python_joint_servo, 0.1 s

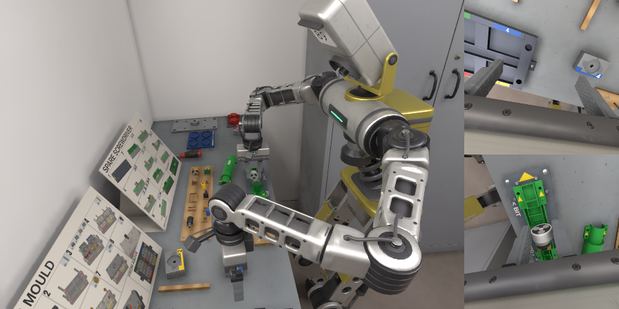R joints 60 49 -73 128 71 -97 -9, 329 -163 89, 0 0 -100, 99 -11 0, 31. L joints 77 56 -74 96 -97 96 -142, 465 297 153, 0 0 -100, 0 -100 0, 110. Torso joints 394. Base. Camera 496 766 758, -8 -85 -52, -99 14 -7
right.servo_j([1.051, 0.853, -1.270, 2.230, 1.241, -1.694, -0.156])
right.gripper.move(0.031)
left.servo_j([1.344, 0.982, -1.285, 1.674, -1.685, 1.678, -2.473])
left.gripper.move(0.110)
torso.move(0.394)
base.move(0.000, 0.000, 0.000)

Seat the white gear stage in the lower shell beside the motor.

right.servo_j([0.993, 0.869, -1.307, 2.240, 1.171, -1.647, -0.155])
right.gripper.move(0.027)
